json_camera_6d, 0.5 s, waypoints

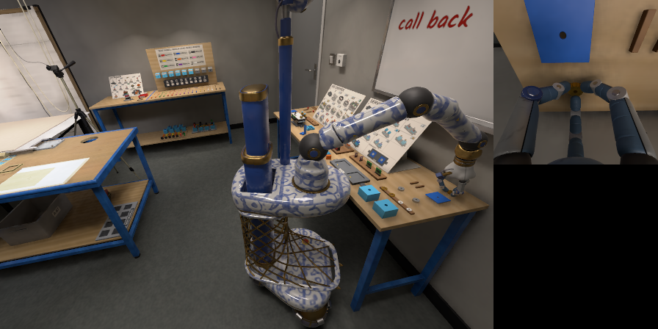R 885 114 902, 23 81 54, 34 -59 73, 18, tips 0 -18 146, 15 8 146, -15 8 146. Base. Camera 1392, -9 -84 -53
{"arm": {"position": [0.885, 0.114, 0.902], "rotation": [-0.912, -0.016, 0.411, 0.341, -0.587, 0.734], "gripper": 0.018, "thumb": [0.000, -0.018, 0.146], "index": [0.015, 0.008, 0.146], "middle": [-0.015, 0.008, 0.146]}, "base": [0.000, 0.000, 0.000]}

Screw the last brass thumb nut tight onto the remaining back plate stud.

{"arm": {"position": [0.882, 0.091, 0.887], "rotation": [-0.912, -0.017, 0.411, 0.341, -0.587, 0.734], "gripper": 0.001, "thumb": [0.000, -0.014, 0.145], "index": [0.010, 0.006, 0.144], "middle": [-0.010, 0.006, 0.144]}, "base": [0.000, 0.000, 0.000]}
